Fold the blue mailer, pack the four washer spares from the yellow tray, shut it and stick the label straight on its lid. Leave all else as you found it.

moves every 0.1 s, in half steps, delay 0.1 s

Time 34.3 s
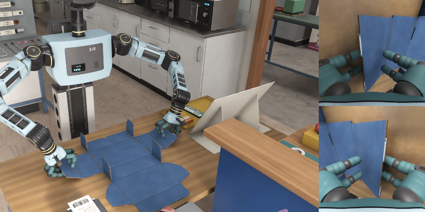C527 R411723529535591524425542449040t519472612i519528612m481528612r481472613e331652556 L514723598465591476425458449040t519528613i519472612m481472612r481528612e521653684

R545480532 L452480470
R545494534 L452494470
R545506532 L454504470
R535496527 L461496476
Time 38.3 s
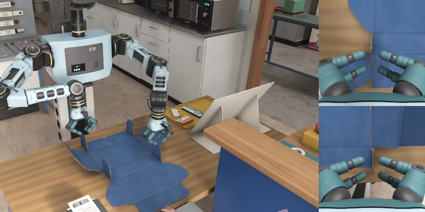C527 R421705570514597480417500444025t519479609i519520609m481521609r481479609e343650552 L505704556499600500417500444025t519521609i519480609m481480609r481521609e501643632

hold
hold
R498522499490500494500e492504502 L499522502
R498546499480500486500e489512507 L498546500
R497568497473500482500e484526512 L496566501
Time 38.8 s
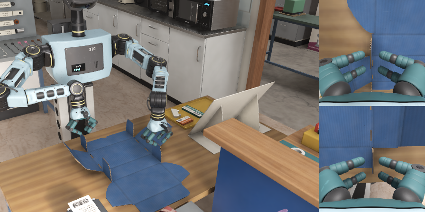C527 R421705570514597479417500444025t519479609i519520609m481521609r481479609e343651552 L505706556500600500417500444025t519521609i519480609m481480609r481521609e501644632

R498570499471500480500 L496572501
R498552500477500483500 L496554501
R499530502
hold
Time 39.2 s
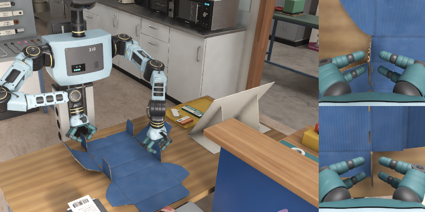C527 R421715569523591466417500444025t519479609i519520609m481521609r481479609e341655554 L504716555500600500417500444025t519521609i519480609m481480609r481521609e498648631

Rt500505500i500495500m500495500r500505500 Lt500495500i500505500m500505500r500495500
hold
Rt500505500i500495500m500495500r500505500 Lt500495500i500505500m500505500r500495500
Rt500505500i500495500m500495500r500505500 Lt500495500i500505500m500505500r500495500
